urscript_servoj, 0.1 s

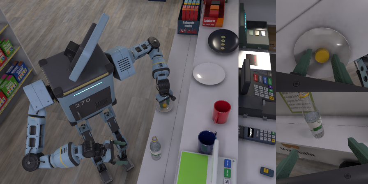R joints 62 36 -67 117 -128 42 6, 436 19 159, 32 78 -53, 92 -39 -1, 110. L joints -45 60 30 130 -124 75 23, 192 459 24, 0 0 -100, 0 -100 0, 44. Torso joints 483. Camera 1151 -162 1469, -61 27 -75, 51 85 -10
servoj([1.0737, 0.6290, -1.1765, 2.0406, -2.2307, 0.7247, 0.0963]) # right
rq_move(0) # right
servoj([-0.7871, 1.0489, 0.5197, 2.2744, -2.1657, 1.3076, 0.3974]) # left
rq_move(154) # left
set_torso([0.483])

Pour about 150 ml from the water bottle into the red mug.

servoj([1.0733, 0.6296, -1.1763, 2.0415, -2.2309, 0.7246, 0.0965]) # right
servoj([-0.8346, 0.9955, 0.6534, 2.3245, -2.0941, 1.3352, 0.3170]) # left
